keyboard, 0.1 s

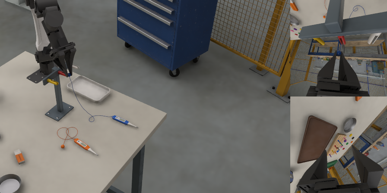R -541 937 756, 54 75 -38, 84 -46 29, 75. L -232 820 1059, 41 72 -55, 83 -5 56, 13. Camera 1062, 3 65 76, 100 -5 0

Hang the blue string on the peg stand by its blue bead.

L> x1
